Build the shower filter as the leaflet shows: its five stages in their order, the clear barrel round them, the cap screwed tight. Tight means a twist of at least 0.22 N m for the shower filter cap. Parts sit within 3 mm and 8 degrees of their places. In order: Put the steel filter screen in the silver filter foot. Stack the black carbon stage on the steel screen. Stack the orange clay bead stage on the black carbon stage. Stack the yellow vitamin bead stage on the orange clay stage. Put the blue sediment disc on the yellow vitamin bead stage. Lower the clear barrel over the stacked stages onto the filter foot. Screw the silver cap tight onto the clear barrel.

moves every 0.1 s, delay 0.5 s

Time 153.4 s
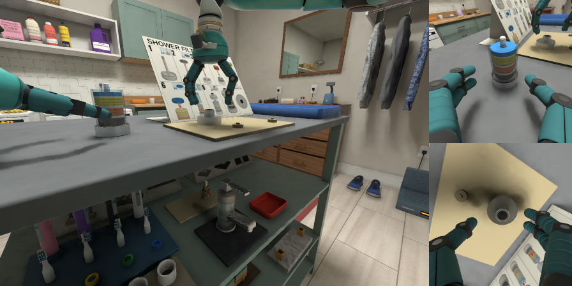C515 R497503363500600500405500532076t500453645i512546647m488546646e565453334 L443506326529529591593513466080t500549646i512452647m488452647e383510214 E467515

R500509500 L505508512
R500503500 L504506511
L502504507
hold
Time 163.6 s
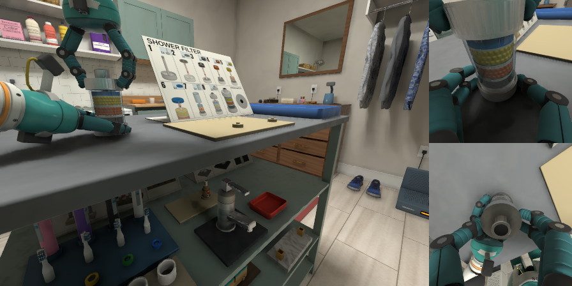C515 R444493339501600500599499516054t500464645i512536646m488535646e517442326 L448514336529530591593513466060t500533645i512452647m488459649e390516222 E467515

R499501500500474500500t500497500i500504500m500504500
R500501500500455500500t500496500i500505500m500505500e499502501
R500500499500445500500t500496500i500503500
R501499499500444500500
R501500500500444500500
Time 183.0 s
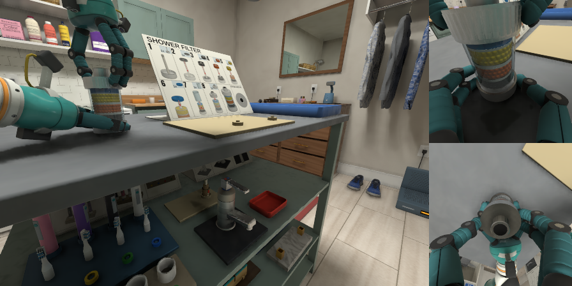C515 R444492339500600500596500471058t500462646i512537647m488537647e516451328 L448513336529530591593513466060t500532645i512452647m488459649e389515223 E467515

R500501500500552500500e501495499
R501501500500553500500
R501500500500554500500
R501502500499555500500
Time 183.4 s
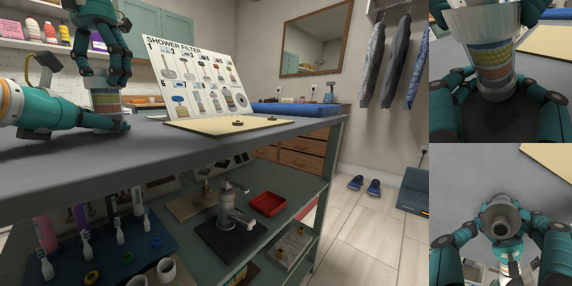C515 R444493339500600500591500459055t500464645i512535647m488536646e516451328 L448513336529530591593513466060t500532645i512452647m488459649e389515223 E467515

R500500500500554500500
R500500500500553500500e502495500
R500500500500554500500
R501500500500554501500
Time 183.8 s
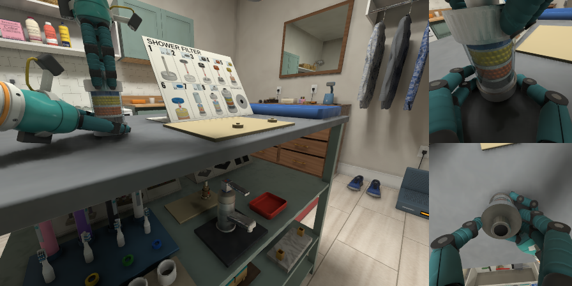C515 R444494339500600501538501407054t500464645i512535647m488536646e516451328 L448515336529530591593513466060t500532645i512452647m488459649e390516222 E467515

R500500500500554501500
R500501500499553500500
R500501499499554500500e500495499
R500500499500554501500
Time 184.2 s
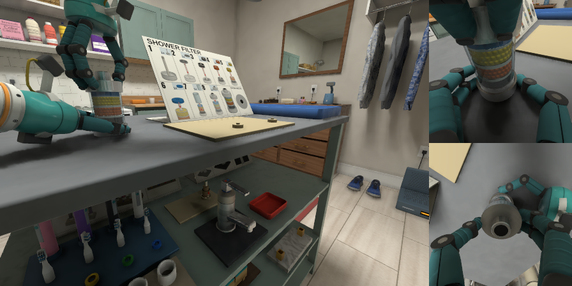C515 R444493339500600501460501408054t500464645i512536647m488537646e516449328 L448513336529529591593513466060t500532645i512452647m488458649e389515223 E467515

R500500500500554501500
R500502500500554501500
R500500500500554501500e501495500
R500500500500551501500
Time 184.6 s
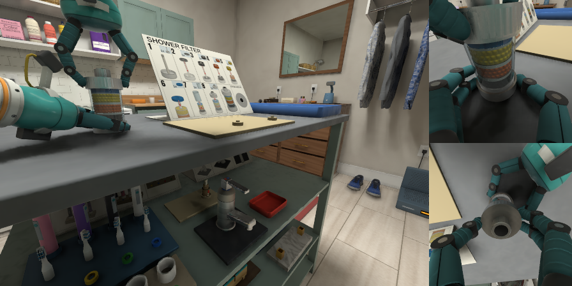C515 R445493339501600500407501464054t500464645i512535647m488537646e517448328 L448513336529530591593513466060t500532645i512452647m488458649e389515223 E467515

R500500501500538501500
R500501501500523500500
R500500500500516500500
R500500500501514501500
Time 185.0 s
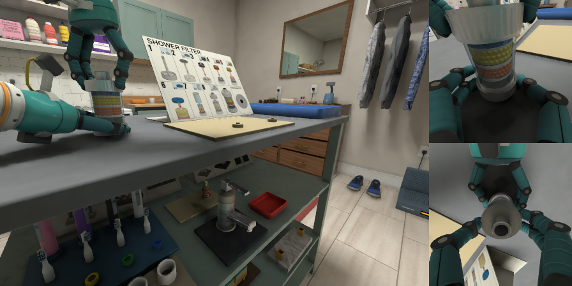C515 R445494338501600501409500541054t500464645i512536647m488537646e517448327 L448514336529530591593513466060t500532645i512452647m488458649e390515222 E467515

R500500500501513501500
R500500500500513500500
R500500501500514500500
R500500500501514500500
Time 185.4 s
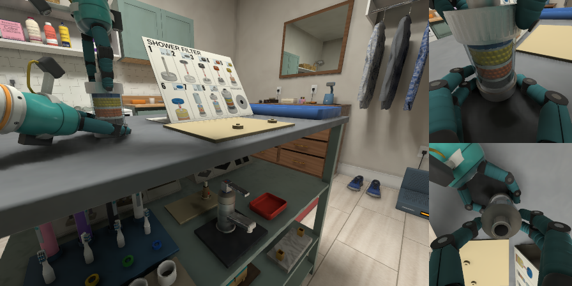C515 R445495338501600500440501580054t500464645i512535647m488537646e517448327 L448515336529530591593513466060t500532645i512452647m488458649e390516222 E467515

R500500500501514501500
R500500500501514501500
R500500501500514500500e501496499 Le499500500
R500500501500514500500
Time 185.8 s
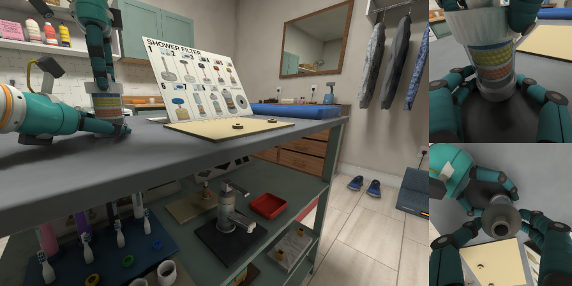C515 R445495338501600500457501590054t500464645i512535647m488537646e517448327 L448515336529530591593513466060t500532645i512452647m488458649e390516222 E467515

R500500500501513500500
R500500500501513500500
R500500500501514500500
R500500500501514500500
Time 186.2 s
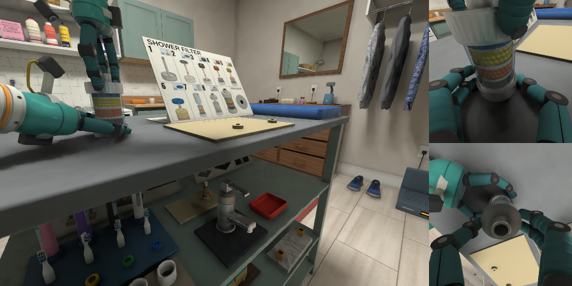C515 R444495338500600500476500597054t500464645i512535647m488537646e517447327 L448515336529530591593513466060t500532645i512452647m488458649e390516222 E467515

R500500500501514500500
R500500500500499500500 L500500500500500500500
hold
hold
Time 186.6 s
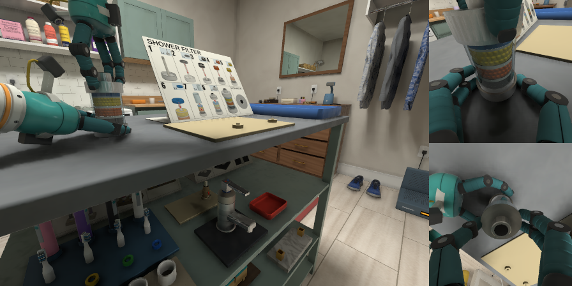C515 R444495338500600500496500600054t500464645i512535647m488537646e517446327 L448515336529530591593513466060t500532645i512452647m488458649e390515222 E467515

hold
hold
R500500500501503500500
R500500500501506500500
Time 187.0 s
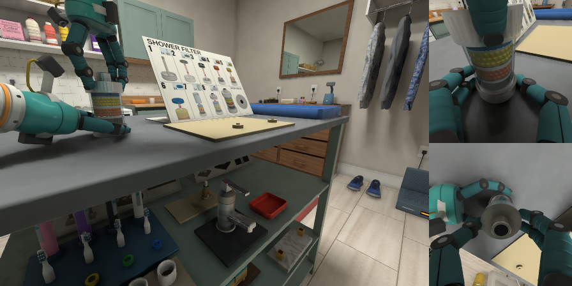C515 R444495338500600500503500600054t500464645i512535647m488536646e517447327 L448515336531529591593513465059t500531644i512452647m488457649e389515222 E467515

R500500501500507500500
R500500501500507500500
R500500501501505500500
R500500500500499500500 L500500500500500500500
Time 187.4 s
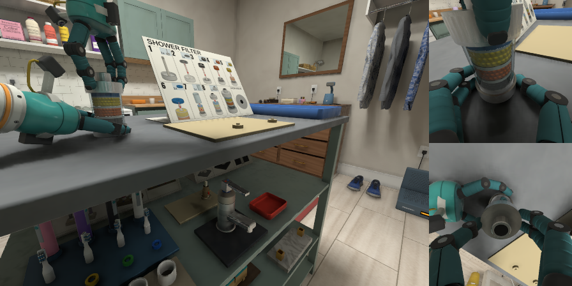C515 R444495338500600500503500600054t500464645i512535647m488536646e517447327 L448515336530529591593513465059t500531644i512452647m488457649e389515222 E467515

hold
hold
hold
hold
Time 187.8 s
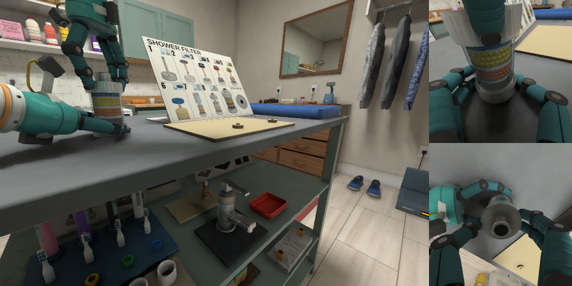C515 R444495338500600499512501599054t500464645i512535647m488536646e517447327 L449515336531529591593513464058t500530644i512452647m488457650e389515222 E467515

Rt500517497i500486498m500485498 Lt500505501m500519498
R500499500t500504500i500497500m500496500 Lt500501500m500504500
Rt500499500i500501500m500501500 Li500499500m500499500
R500498500t500498500i500502500m500502500 L500499498t500499499i500497500m500496500
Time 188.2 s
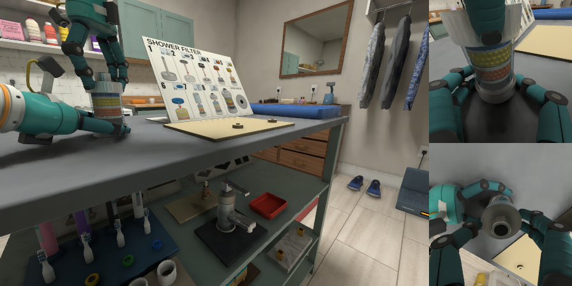C515 R444495338500600499509501600054t500464645i512535647m488536646e517447327 L449515336531529590592513464058t500530644i512452647m488457650e389514222 E467515

R500492500t500498500i500504500m500504500 L496496491t500501500i500496500m500496500
R500483500t500495500i500505500m500505500 L491492483t500506500i500494500m500493500
R500473499t500491500i500508500m500507500 L488485477t500519501i500495500m500488499
R502467497 L486478474t500517501i500498500m500490498
R508466493502499502500t500496500 L484476470t500511501i500502500m500495498
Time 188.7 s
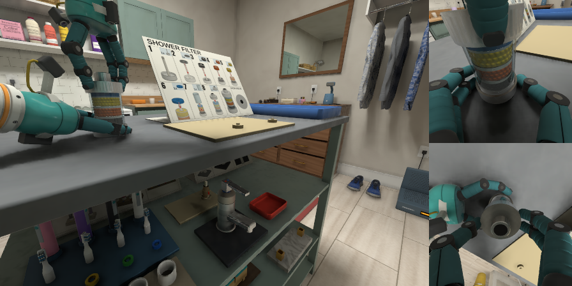C515 R444494338500600499510501600059t500461646i512537647m488538647e517447327 L448515336531529590592513464062t500533644i512451647m488455650e389514222 E467515

R515469489504500505500 L483479468i500504500m500500498e480478470
R521474484507500509500e538483508 L486485472m500503498e484481472
R524482481508500510500e543487508 L491491481m500505499e490487480
R521489484506500508500e535492506 L496496491e495493489
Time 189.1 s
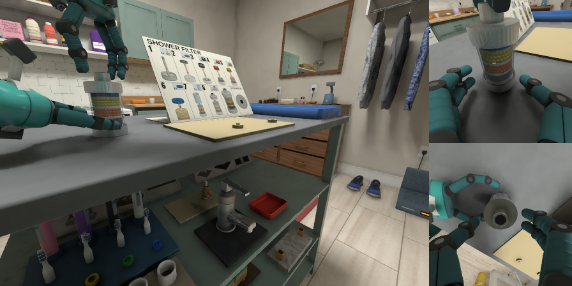C515 R445484338500600499510501600073t500454646i512544647m488544647e516442325 L444508327531529591593513465085t500548645i512446647m488445649e383511215 E467515

R515494489503500505500 Lm500503500
R507497494 L499500500
R502499498500500500500 L499501500
R500500500500500500500
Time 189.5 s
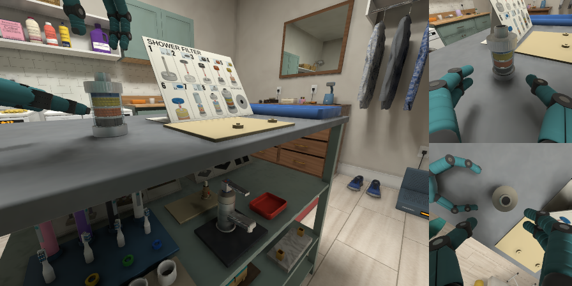C515 R452473332489599509510492599076t500453646i512545647m488545647e530435328 L437502316530530591593513465086t500551646i512449647m488447647e377503204 E467515

hold
hold
hold
hold
